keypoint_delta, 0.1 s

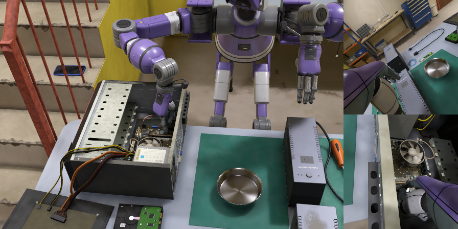R -69 1132 1153, 37 87 33, -65 50 -58, 0, tips 32 78 94, 29 111 121, 6 40 64, -10 37 59. L 345 886 1001, 0 100 0, 15 0 99, 96, tips 15 12 123, 21 -106 124, 4 -106 125, -13 -107 122. Camera 1194, -5 70 71, 100 7 0

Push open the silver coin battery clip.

R497490499500500501501500501t501500500i500499500m500500501r500500500 L500499500
